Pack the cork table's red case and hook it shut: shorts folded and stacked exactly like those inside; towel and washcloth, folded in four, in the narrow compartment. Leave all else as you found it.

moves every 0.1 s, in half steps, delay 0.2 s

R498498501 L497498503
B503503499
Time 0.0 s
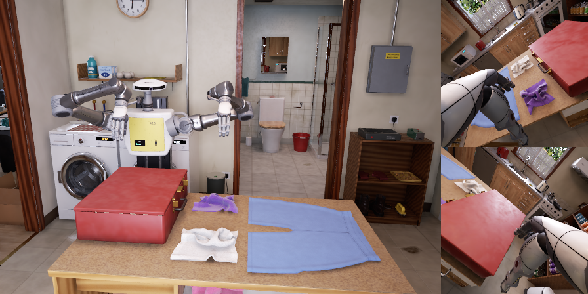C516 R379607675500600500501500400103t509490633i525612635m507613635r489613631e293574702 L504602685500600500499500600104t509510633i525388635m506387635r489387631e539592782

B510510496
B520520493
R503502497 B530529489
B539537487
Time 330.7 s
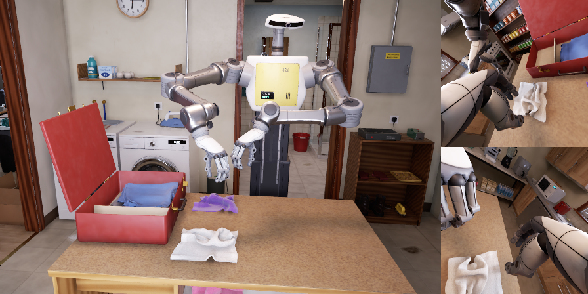C516 R500610540500600500575500434044t514520634i525581636m507581636r488581631e451539636 L524610576496600498585504553044t514479634i525419636m506419635r488418631e635560605

R535478464500480500500 L487480486500532500500
R535480464500480500500 L487480486499532502500
R535480462499480502500 L487480486499530502500
R537480463499480502500 L487480486499530502500
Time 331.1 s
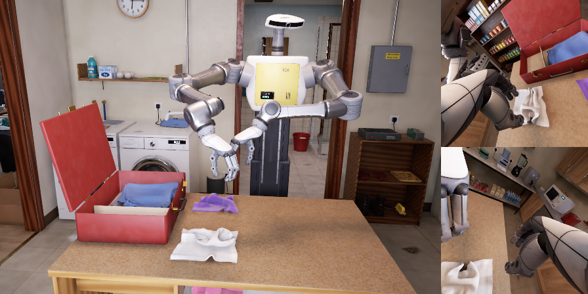C516 R507606532500600500584500446044t514520634i525581636m507581636r488581631e462540627 L520606572496600499595504532044t514479634i525419636m506419635r488418631e633552602

R537480465500480500500 L485478486499530502500
R534480468500480500500 L487480488499530502500
R523486484 L493486494
R513494499499496502500 L500494500500508500500
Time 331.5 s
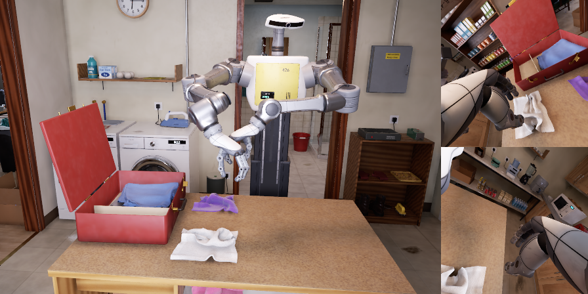C516 R513603523500600500591500459044t514520634i525581636m507581636r488581631e480539617 L517603569495600499599505511044t514479634i525419636m506419635r488418631e627545601

hold
L501496504
hold
hold
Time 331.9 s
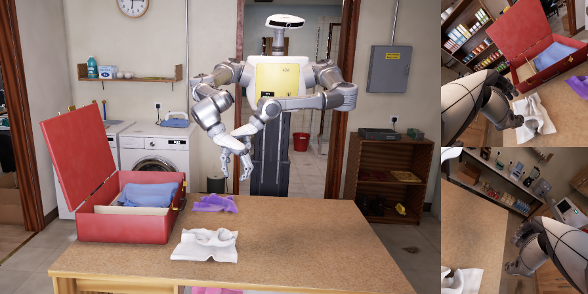C516 R514602523500600500592500460044t514521634i525581636m507581636r488581631e483539616 L517602569495600500600505508044t514479634i525419636m506419635r488418631e626545601

hold
R505496505 L504500501
R506496508
hold
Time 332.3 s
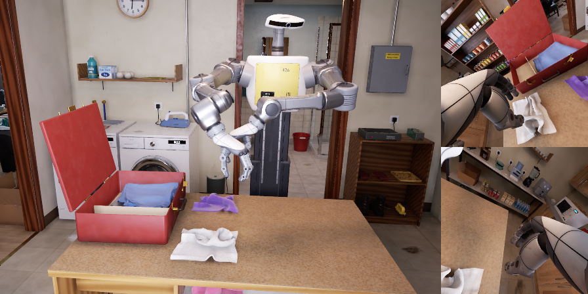C516 R514603522500600500592500460044t514521634i525581636m507581636r488581631e483539616 L517602568495600500600505508044t514479634i525419636m506419635r488418631e626545601

hold
L503498503
hold
R502498507 L503500503
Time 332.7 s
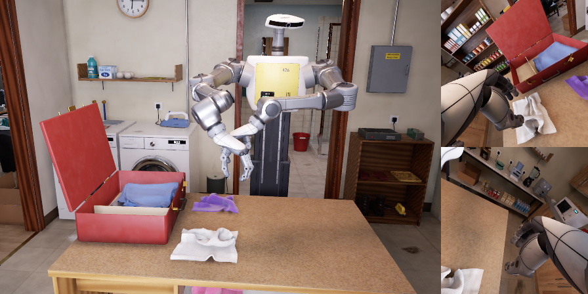C516 R515602523500600500592500460044t514521634i525581636m507581636r488581631e483539616 L517602568495600500600505508044t514479634i525419636m506419635r488418631e626545601

R502504507e517506492 L503506503e496504499
R502512507e519514493 L503516503e494514498
R503522505e519526493 L503524503e496528501
R503530505e519536493 L501532502e495538503
R502540507e518546495 L503542503e496546501
